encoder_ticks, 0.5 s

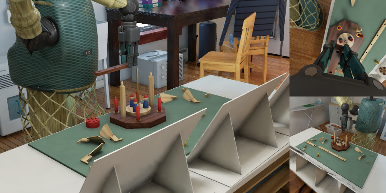R joints 145 33 44 120 -53 -65 -28, 597 -123 248, -1 -1 -100, 100 -4 -1, 26. Torso joints 572. Base. Camera 1743 -1377 702, -61 72 -34, 77 64 -2
3693,2427,2546,3416,1443,1308,1727,26,572,0,0,2048

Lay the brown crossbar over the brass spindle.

3645,2334,2596,3302,1491,1295,1733,17,573,0,0,2048
